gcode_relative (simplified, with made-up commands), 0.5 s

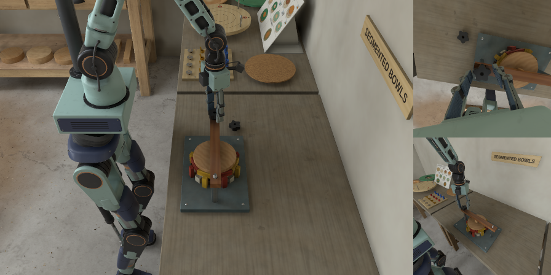R 388 15 168, 1 0 -100, 44 -90 1, 58. Base. Camera 367 -1033 1042, -1 72 -69, 100 0 0

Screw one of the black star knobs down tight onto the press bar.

G91 G1 X0.3 Y-0.6 Z0.1 A-0.3 B0.1 C58.2 S57.9
